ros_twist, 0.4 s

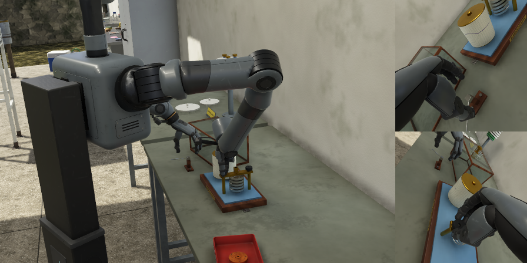R 449 -94 127, 0 1 -100, 76 66 0, 17, tips 16 27 123, 25 61 124, 6 60 124, -13 42 57. L 548 224 92, 0 0 -100, -62 78 0, 64, tips 17 -6 124, 27 -87 125, 6 -87 124, -16 -87 121. Base. Camera -629 -1216 837, 61 71 -34, 74 -67 -6

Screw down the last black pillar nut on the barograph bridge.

right_twist: {linear: {x: 0.001, y: -0.004, z: 0.000}, angular: {x: 0.01, y: 0.00, z: -2.07}}
right_gripper: {position: 0.002}
right_thumb: {thumb_x: 0.000, thumb_y: 0.000, thumb_z: 0.000}
right_index: {index_x: 0.000, index_y: 0.000, index_z: 0.000}
right_middle: {middle_x: 0.000, middle_y: 0.000, middle_z: 0.000}
right_ring: {ring_x: 0.000, ring_y: 0.000, ring_z: 0.000}
left_twist: {linear: {x: 0.000, y: 0.000, z: 0.000}, angular: {x: 0.00, y: 0.00, z: 0.00}}
left_gripper: {position: 0.064}
left_thumb: {thumb_x: 0.000, thumb_y: 0.000, thumb_z: 0.000}
left_index: {index_x: 0.000, index_y: 0.000, index_z: 0.000}
left_middle: {middle_x: 0.000, middle_y: 0.000, middle_z: 0.000}
left_ring: {ring_x: 0.000, ring_y: 0.000, ring_z: 0.000}
cmd_vel: {linear: {x: 0.000, y: 0.000}, angular: {z: 0.000}}
